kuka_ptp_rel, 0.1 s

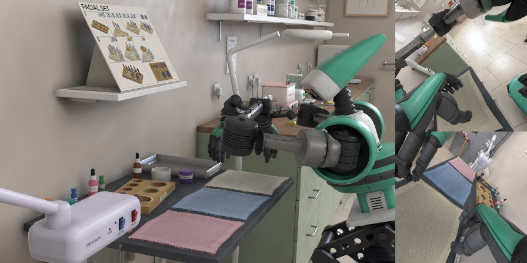R joints 105 52 -78 92 -65 75 130, 563 -147 865, 1 0 -100, 5 100 0, 55, tips 15 11 124, 21 81 126, 4 81 125, -12 81 122, -27 84 109. L joints 116 30 -82 119 102 -60 0, 374 -88 901, 1 0 -100, 2 100 0, 61, tips 15 -10 125, 21 -87 126, 4 -86 125, -12 -84 122, -27 -85 109. Torso joints 112. Base. Camera -70 1785 1343, 35 -92 -18, -93 -36 2

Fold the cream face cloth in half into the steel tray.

R: PTP_REL {A1 -0.15, A2 -0.07, A3 -0.06, A4 -0.19, A5 -0.08, A6 -0.15, A7 -0.24}
R: GRIP(49.7)
R: SET_thumb({thumb_x 0.0, thumb_y 8.6, thumb_z 0.0})
R: SET_index({index_x 0.0, index_y -5.6, index_z 0.0})
R: SET_middle({middle_x 0.0, middle_y -2.5, middle_z 1.0})
L: PTP_REL {A1 0.45, A2 -1.65, A3 -1.14, A4 -1.14, A5 -0.05, A6 0.77, A7 0.08}
L: GRIP(53.9)
L: SET_thumb({thumb_x 0.0, thumb_y -3.8, thumb_z 0.0})
L: SET_ring({ring_x 0.0, ring_y 2.1, ring_z 0.0})
L: SET_little({little_x -0.1, little_y 2.4, little_z 0.1})
